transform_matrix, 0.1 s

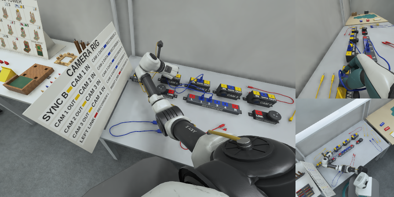R 552 -483 874, 44 -53 -72, -78 -62 -2, 0, tips 15 35 125, 17 57 126, 6 45 62, -10 43 56, -21 42 50. Base. Head -29 50. Camera 90 -41 1403, 52 -31 -80, -48 -88 3
matrix: 0.437 -0.784 0.441 0.552 -0.577 -0.621 -0.531 -0.483 0.690 -0.023 -0.724 0.874; gripper: 0.000; thumb: 0.015 0.035 0.125; index: 0.017 0.057 0.126; middle: 0.006 0.045 0.062; ring: -0.010 0.043 0.056; little: -0.021 0.042 0.050
base: 0.000 0.000 0.000
head: -0.499 0.867

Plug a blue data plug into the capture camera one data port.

matrix: 0.439 -0.783 0.441 0.551 -0.577 -0.622 -0.530 -0.483 0.689 -0.022 -0.725 0.869; thumb: 0.017 0.050 0.120; index: 0.018 0.042 0.121; ring: -0.010 0.043 0.055; little: -0.021 0.042 0.051
